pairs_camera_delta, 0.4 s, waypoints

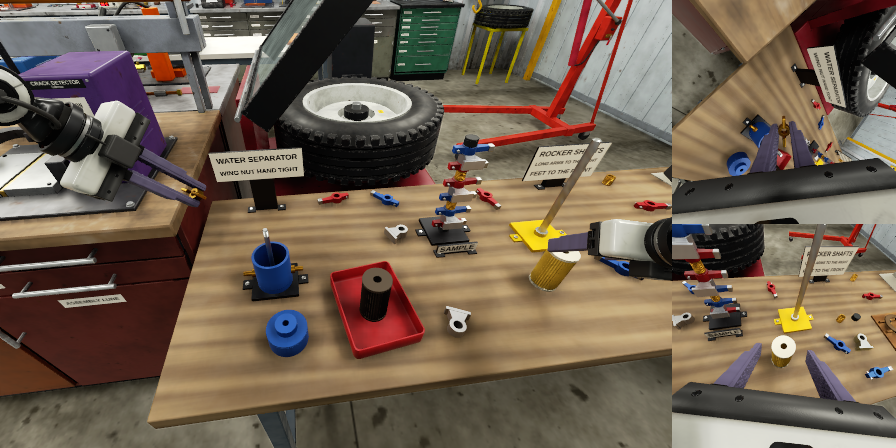R 440 45 537, 14 12 98, 98 14 -16, 82. L -253 -54 536, 45 33 83, 27 -94 22, 20. Base. Head 15 41. Camera 526, 0 -75 -66

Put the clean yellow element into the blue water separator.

R: position x=+8 y=+10 z=+61 rotation rx=+0.4 ry=+0.3 rz=+0.3 | L: position x=+0 y=+0 z=+0 grip=-20 | base forward=+0 left=+0 turn_left=+0.0 | head pan=-0.1 tilt=-0.1
